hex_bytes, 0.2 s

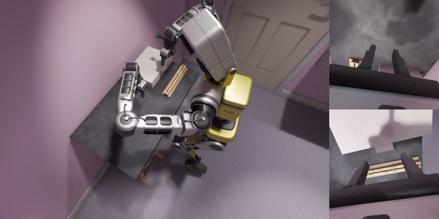R -23 776 803, -18 98 10, 48 0 88, 74. L -180 801 558, 0 100 0, -87 0 49, 38. Base. Camera 933, -3 87 49, 100 4 0

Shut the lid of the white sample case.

done
